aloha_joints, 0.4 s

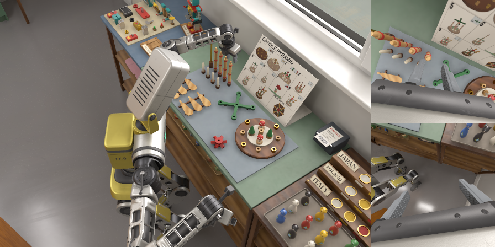R joints 100 95 -70 124 116 -97 -24, 304 -334 290, 17 30 -94, 87 -50 0, 110. L joints 73 79 -55 81 73 -96 40, 439 570 225, 20 18 -96, 68 -73 0, 37. Torso joints 360. Base. Camera 225 -881 1508, -2 62 -78, 100 -1 -4
[1.273, 1.378, -0.963, 1.407, 1.280, -1.669, 0.705, 0.34, 1.751, 1.659, -1.223, 2.169, 2.032, -1.697, -0.426, 1.00, 0.360, 0.000, 0.000, 0.000]

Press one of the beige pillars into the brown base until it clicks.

[1.252, 1.389, -0.965, 1.364, 1.286, -1.639, 0.663, 0.34, 1.751, 1.659, -1.223, 2.169, 2.032, -1.697, -0.425, 1.00, 0.360, 0.000, 0.000, 0.000]
